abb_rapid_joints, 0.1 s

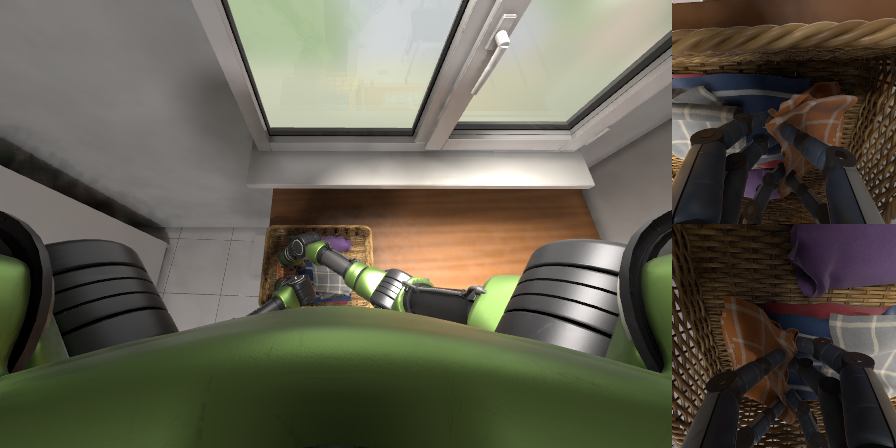R joints -53 9 56 42 -45 113, 295 160 71, -7 -2 -100, 11 -99 1, 2, tips 0 -7 142, 12 19 144, -12 5 149. L joints -51 -27 91 -30 -87 -35, 211 159 71, 12 -7 -99, 13 99 -6, 3, tips 0 4 144, 12 -22 145, -12 -9 150. Torso joints 842. Base. Head 0 69. Camera 88 1 1072, 36 0 -93, 0 -100 0
T_ROB_R: MoveAbsJ [-53.0,9.3,56.5,41.8,-45.5,113.2], vmax, fine, tool0;
T_ROB_R: g_MoveTo 1.7;
T_ROB_R: Set_thumb [0.0,-6.9,142.1];
T_ROB_R: Set_index [11.5,18.6,144.5];
T_ROB_R: Set_middle [-11.5,5.2,148.8];
T_ROB_L: MoveAbsJ [-51.1,-27.3,90.6,-30.2,-87.2,-35.2], vmax, fine, tool0;
T_ROB_L: g_MoveTo 2.7;
T_ROB_L: Set_thumb [0.0,4.5,143.6];
T_ROB_L: Set_index [11.5,-22.0,145.3];
T_ROB_L: Set_middle [-11.5,-8.6,149.9];
Set_torso [841.9];
Set_base [0.0,0.0,0.0];
Set_head [0.0,68.7];

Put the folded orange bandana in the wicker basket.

T_ROB_R: MoveAbsJ [-52.3,9.6,53.8,40.3,-45.4,113.0], vmax, fine, tool0;
T_ROB_R: g_MoveTo 0.0;
T_ROB_R: Set_thumb [0.0,6.6,135.6];
T_ROB_R: Set_index [11.5,11.5,142.0];
T_ROB_R: Set_middle [-11.5,-16.2,137.2];
T_ROB_L: MoveAbsJ [-52.7,-25.7,87.7,-28.2,-84.6,-33.1], vmax, fine, tool0;
T_ROB_L: g_MoveTo 0.0;
T_ROB_L: Set_thumb [0.0,-1.6,141.1];
T_ROB_L: Set_index [11.5,-20.3,145.4];
T_ROB_L: Set_middle [-11.5,7.8,142.7];
Set_base [0.1,0.0,0.0];
